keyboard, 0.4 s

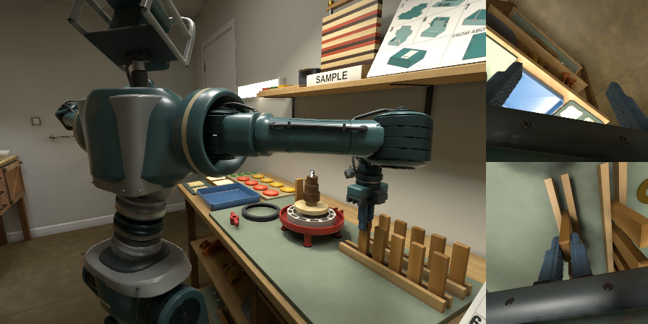R 342 331 680, 0 100 -1, 90 0 44, 11. L -380 108 1062, 0 100 0, -82 0 57, 110. Base. Camera 461, 0 20 98, 100 2 0

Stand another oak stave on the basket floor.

R> a4 r44 x11
